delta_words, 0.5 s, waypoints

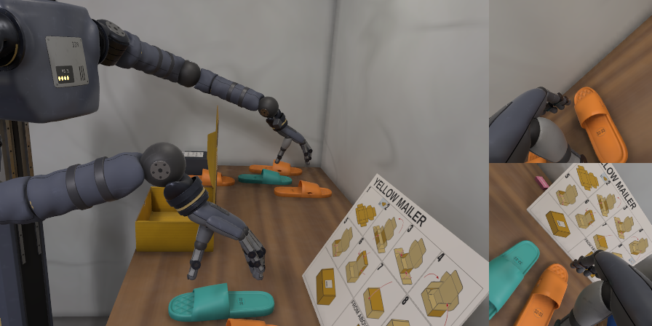R -20 386 646, 3 99 -13, 98 0 20, 96, tips 15 -10 124, 21 103 125, 4 103 125, -12 104 122, -28 102 103. L 192 398 1438, -2 99 14, -100 -1 -9, 96, tips 15 9 124, 21 -103 125, 4 -104 125, -12 -104 122, -28 -102 103. Base. Camera 529, 1 28 96, 100 -4 0

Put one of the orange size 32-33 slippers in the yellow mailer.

R left 1 up 1 away 1 tipaway 0 close 1t500500500i500500500m500500500r500500500l500500500 L left 1 up 1 away 1 tipaway 0t499500500i500500500m500500500r500500500l500500500 B551499475
